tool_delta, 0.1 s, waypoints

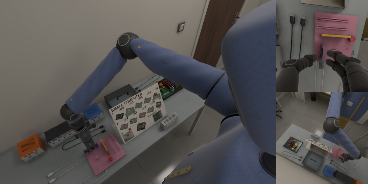R -342 958 416, 5 100 -6, 59 -7 -81, 26, tips 0 -25 176, 15 23 178, -15 23 178. Base. Camera 1065, -2 74 67, 100 3 0

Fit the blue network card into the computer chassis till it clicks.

R500500502500500500501t500500500i500500500m500501500 B500500500
